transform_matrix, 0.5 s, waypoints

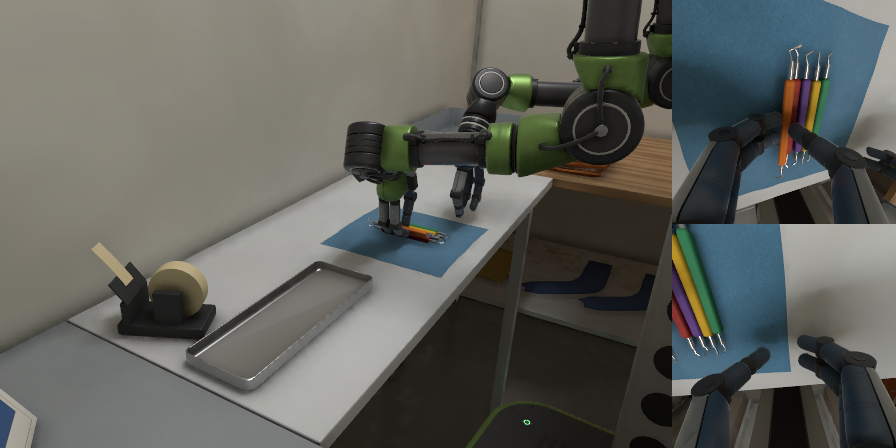R 315 9 43, -1 0 -100, 8 -100 0, 30, tips 0 -24 146, 12 23 146, -12 23 146. L 374 156 31, 2 -34 -94, 6 -94 34, 6, tips 0 13 144, 12 -10 146, -12 -10 146. Base. Camera -139 1041 470, 56 -73 -39, -79 -61 1
right matrix: 0.997 0.077 -0.006 0.315 0.077 -0.997 -0.002 0.009 -0.006 0.001 -1.000 0.043; gripper: 0.030; thumb: 0.000 -0.024 0.146; index: 0.012 0.023 0.146; middle: -0.012 0.023 0.146
left matrix: 0.998 0.063 0.022 0.374 0.066 -0.939 -0.339 0.156 -0.001 0.340 -0.941 0.031; gripper: 0.006; thumb: 0.000 0.013 0.144; index: 0.012 -0.010 0.146; middle: -0.012 -0.010 0.146
base: 0.000 0.000 0.000

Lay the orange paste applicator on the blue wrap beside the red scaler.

right matrix: 0.997 0.077 -0.005 0.315 0.077 -0.997 -0.002 0.009 -0.006 0.001 -1.000 0.043; gripper: 0.029; middle: -0.012 0.022 0.146
left matrix: 0.998 0.062 0.024 0.375 0.067 -0.938 -0.341 0.152 0.001 0.342 -0.940 0.022; gripper: 0.012; thumb: 0.000 0.017 0.145; index: 0.012 -0.014 0.147; middle: -0.012 -0.014 0.147
